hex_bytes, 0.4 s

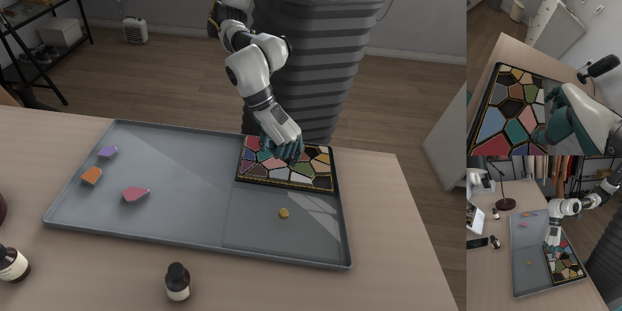R 133 471 493, -1 100 0, 82 1 -57, 45, tips 15 6 125, 15 88 125, 6 43 74, -10 41 66, -21 39 60. Base. Camera 544, 4 70 72, 100 -5 0

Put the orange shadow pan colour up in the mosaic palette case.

8017F97FD80080080087C8008008008008008008008008008008008008008008006CA4A78F0
